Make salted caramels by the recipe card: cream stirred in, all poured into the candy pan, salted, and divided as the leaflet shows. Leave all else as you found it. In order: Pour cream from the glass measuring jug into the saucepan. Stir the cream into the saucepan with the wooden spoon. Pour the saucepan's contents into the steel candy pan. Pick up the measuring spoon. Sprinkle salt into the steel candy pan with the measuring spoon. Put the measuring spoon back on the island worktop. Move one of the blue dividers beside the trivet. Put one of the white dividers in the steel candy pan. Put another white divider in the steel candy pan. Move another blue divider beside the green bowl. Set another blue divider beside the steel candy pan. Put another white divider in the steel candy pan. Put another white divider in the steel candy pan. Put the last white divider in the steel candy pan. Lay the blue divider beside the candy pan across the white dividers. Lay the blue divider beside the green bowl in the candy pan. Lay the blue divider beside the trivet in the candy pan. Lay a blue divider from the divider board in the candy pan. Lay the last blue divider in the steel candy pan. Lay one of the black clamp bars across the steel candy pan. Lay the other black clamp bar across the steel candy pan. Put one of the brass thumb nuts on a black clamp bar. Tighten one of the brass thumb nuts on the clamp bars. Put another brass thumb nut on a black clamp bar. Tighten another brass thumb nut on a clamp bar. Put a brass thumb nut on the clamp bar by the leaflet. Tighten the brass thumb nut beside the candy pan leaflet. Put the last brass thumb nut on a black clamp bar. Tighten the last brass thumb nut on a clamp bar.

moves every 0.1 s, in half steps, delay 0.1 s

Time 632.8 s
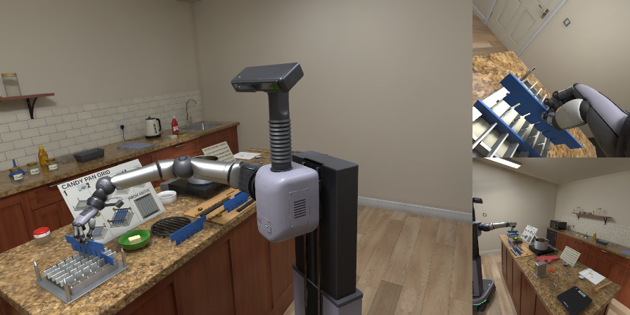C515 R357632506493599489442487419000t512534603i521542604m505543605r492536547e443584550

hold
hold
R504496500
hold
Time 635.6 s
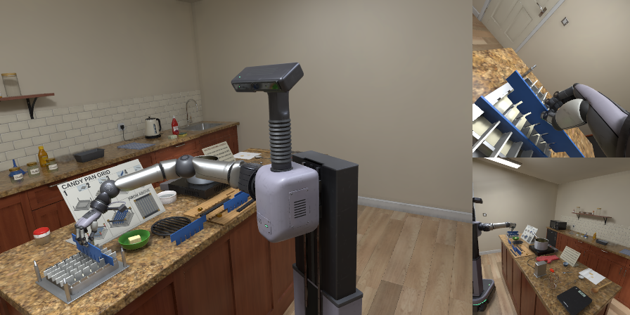C515 R358635507488599489441483421000t513534603i520544604m505543605r492536547e445584553

R504506498500502504500
R504508498
R502510498502502502500
R504510498502500502500
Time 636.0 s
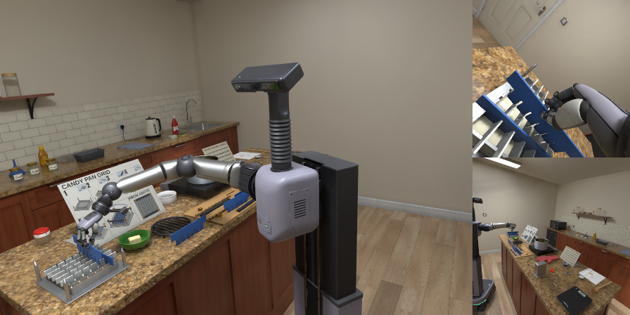C515 R358637507486598488440482422000t513534603i520544604m505543605r492536547e446585555

R504510496502500502500
R504510498
R502510498502500502500
R502510498
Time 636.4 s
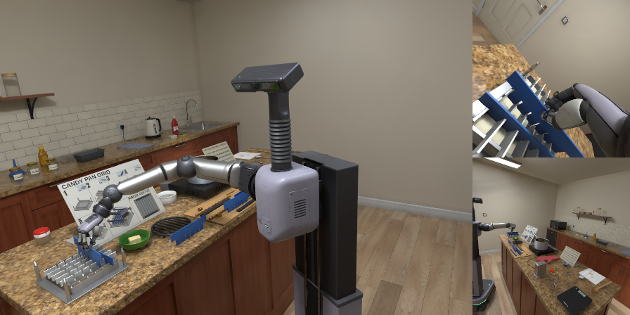C515 R358639507485598489440482422000t513534603i520544604m505543605r492536547e446585555

R504510498502500502500
R504510498502500502500
R504508498
R502508498
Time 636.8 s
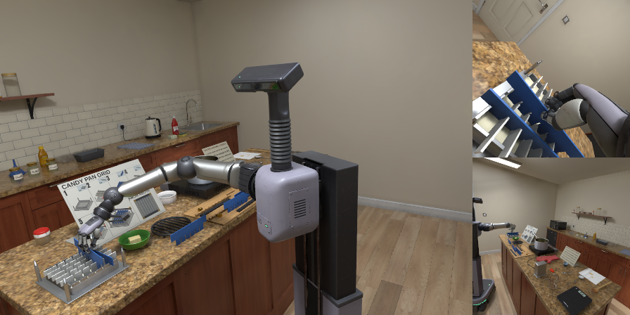C515 R358641507484598490441482422000t513534603i520544604m505543605r492536547e446586555

R502508498
R502510498
R502510498
R502498498
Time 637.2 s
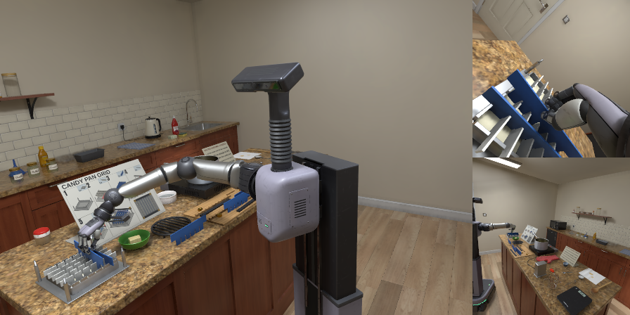C515 R358642507483598490441482422000t513534603i520544604m505543605r492536547e446587555

R504498496500500498500
hold
hold
hold
